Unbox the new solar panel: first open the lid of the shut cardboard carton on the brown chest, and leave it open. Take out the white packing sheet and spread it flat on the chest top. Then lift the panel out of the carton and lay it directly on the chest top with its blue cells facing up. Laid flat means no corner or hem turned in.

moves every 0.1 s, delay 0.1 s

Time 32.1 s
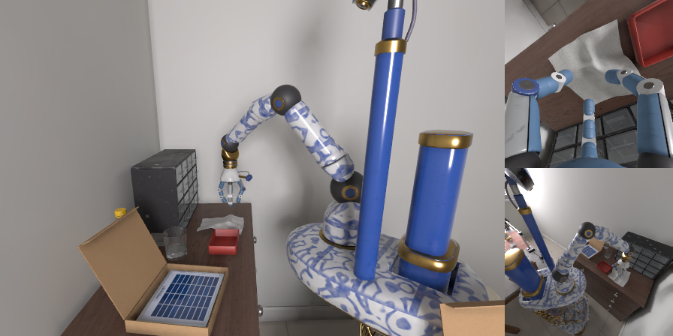C514 R480596510500600500414500450050t500467647i529517646m472516647e528494458

R496505498500482500500
R494507497500472500500
R493508497500466500500
R493508497500463500500
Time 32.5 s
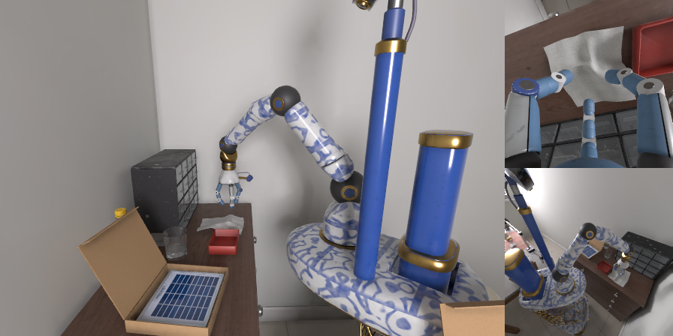C514 R477599508500600500438500422050t500467647i529517646m472516647e528494461

R493509497500462500500
R493509497500462501500
R492508497499462501500e498504507
R492508497500462500500
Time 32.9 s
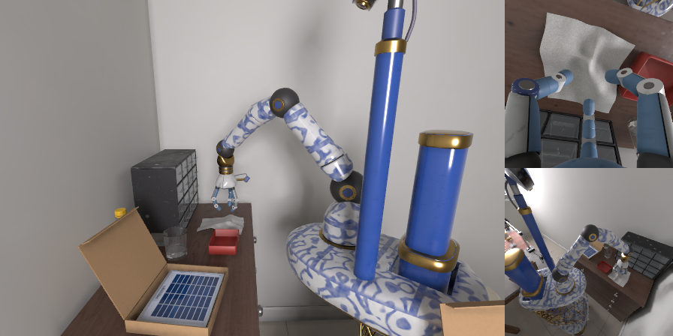C514 R474603507500600500488500401050t500467647i529517646m472516647e528496464

R492509496500462500500
R493509496500462500500
R493508497500462501500
R493509497500464501500
